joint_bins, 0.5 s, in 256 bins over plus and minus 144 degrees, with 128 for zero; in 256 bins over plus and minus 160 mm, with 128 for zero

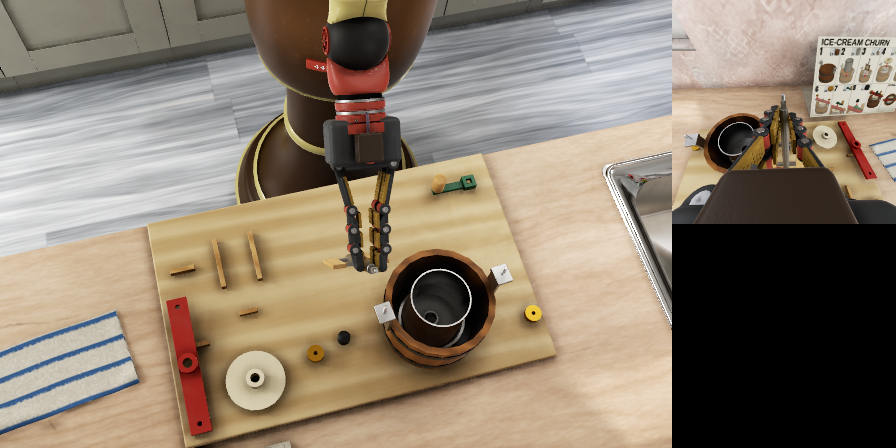R joints -11 -13 61 99 -11 -22 1, 646 143 1197, 78 23 -58, 34 -94 9, 12. Torso joints 413. Base. Camera 1034 135 2141, -41 -4 -91, -18 98 4

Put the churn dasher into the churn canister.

122 130 137 125 129 99 129 0 128 128 128 128
